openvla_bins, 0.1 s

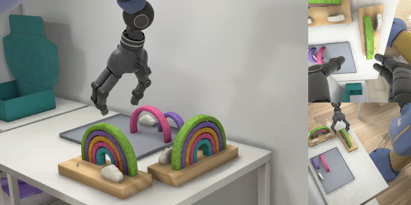R -96 -2 1394, -22 81 55, -80 17 -57, 82, tips 0 -53 177, 15 51 178, -15 51 178. Camera 1389, -6 -96 -27

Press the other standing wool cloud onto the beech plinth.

130 121 142 125 141 131 139 128 128 128 128 128 128 128 128 128
